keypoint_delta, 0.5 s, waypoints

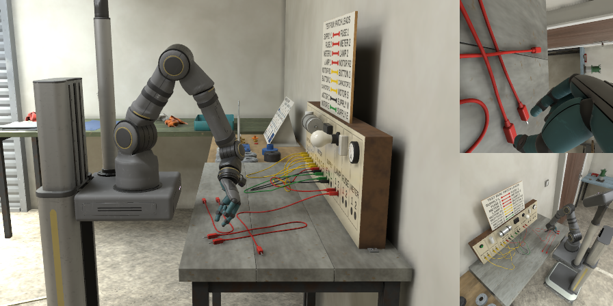R -26 452 1231, -47 85 -24, 45 0 -89, 18, tips 13 18 104, 13 60 105, 6 37 62. Base. Camera 499, 0 21 98, 100 0 0

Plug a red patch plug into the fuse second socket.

R511558491446449487434448495t500503500i500497500m500500500 B500500500
